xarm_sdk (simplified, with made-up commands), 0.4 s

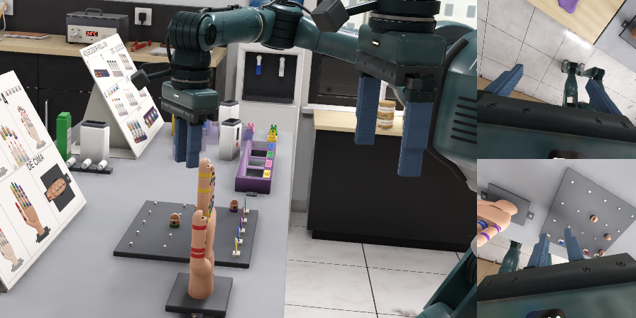R 516 -150 181, 0 0 -100, 37 -93 0, 28. L 379 340 331, 0 0 -100, 0 -100 0, 110. Base. Camera 684 1033 512, -20 -94 -27, -98 19 7
right.set_servo_cartesian([516.0, -149.9, 180.9, 179.9, 0.3, 22.0])
right.set_gripper_position(218)
left.set_servo_cartesian([379.3, 340.2, 331.3, 179.9, 0.0, 0.1])
left.set_gripper_position(850)
base.move(0.0, 0.0, 0.0)

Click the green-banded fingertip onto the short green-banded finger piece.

right.set_servo_cartesian([515.6, -240.5, 111.4, 179.7, 0.6, -8.5])
left.set_servo_cartesian([379.3, 340.1, 331.9, 180.0, -0.1, 0.1])
